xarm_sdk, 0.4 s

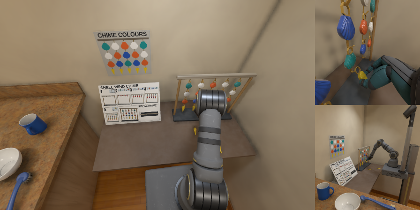R 549 -271 126, 65 -8 -76, -9 -100 2, 7, tips 13 25 105, 13 53 107, 5 37 58. Base. Head -7 49. Camera 18 149 820, 66 -8 -75, -12 -99 0
arm.set_servo_cartesian([548.8, -271.1, 126.4, 178.3, -40.7, -4.1])
arm.set_gripper_position(77)
arm.move_thumb(12.8, 25.0, 104.5)
arm.move_index(13.5, 52.9, 106.6)
arm.move_middle(5.2, 36.8, 57.6)
base.move(0.0, 0.0, 0.0)
head.move(-6.7, 48.6)

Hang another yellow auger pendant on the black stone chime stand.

arm.set_servo_cartesian([560.6, -272.0, 114.0, 178.2, -40.7, -4.4])
arm.set_gripper_position(0)
arm.move_thumb(14.8, 32.0, 103.6)
arm.move_index(14.3, 45.7, 104.9)
arm.move_middle(5.1, 36.8, 58.3)
base.move(0.0, 0.2, 0.0)
